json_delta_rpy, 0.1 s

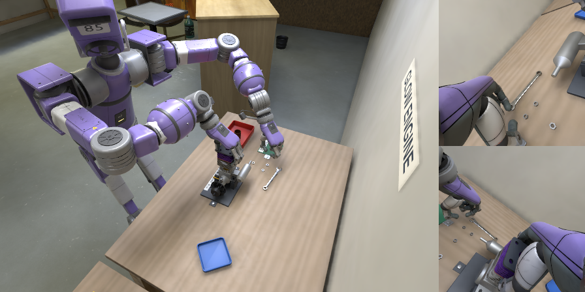R 492 110 144, 0 0 -100, 98 18 0, 50, tips 16 13 124, 21 79 125, 4 79 125, -12 79 122. L 560 298 47, 0 0 -100, -95 30 0, 9, tips 17 -30 107, 18 -65 107, 6 -43 74, -10 -40 66. Base. Camera 876 -425 796, -46 58 -68, 79 61 -1

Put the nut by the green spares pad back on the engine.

{"right": {"position": {"x": -0.3, "y": -0.2, "z": -2.2}, "grip": 0.37}}
